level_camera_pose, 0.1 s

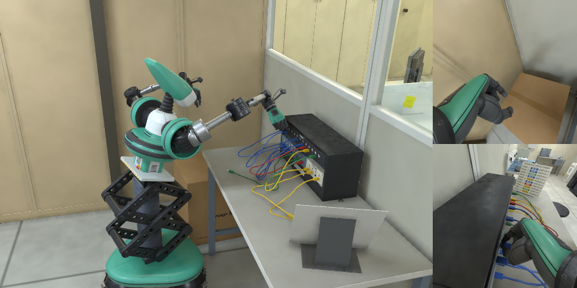R 381 819 2009, 50 86 6, 12 0 -99, 0, tips 6 40 121, 15 61 126, 7 45 63, -10 43 56, -22 42 51. L -111 813 2419, 21 97 -7, -31 0 -95, 14, tips 15 -27 124, 15 -68 126, 6 -43 74, -10 -40 66, -21 -39 59. Base. Camera 1776, 0 41 91, 100 0 0
R595705752550586506512500401000t500500500i500500500m500500500r500500500l500500500 L472703855521597493469500405014t500500500i500500500m500500500r500500500l500500500 B500500500

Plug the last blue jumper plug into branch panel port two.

R597705753550586507513501401000t513524490i507467484l501499501 L473704855521598493469500405014
